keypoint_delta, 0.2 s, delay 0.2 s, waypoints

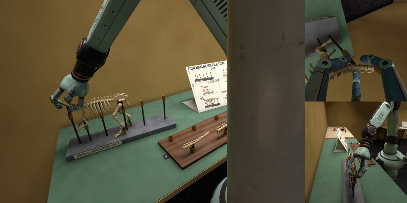R -365 199 497, -66 74 11, -70 -66 25, 27, tips 0 -21 146, 18 10 146, -19 12 146. Base. Camera 408, -4 39 92, 100 9 0

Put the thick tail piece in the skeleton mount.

R504494499509508499493494504t500494501i506504501m496502500 B500500500
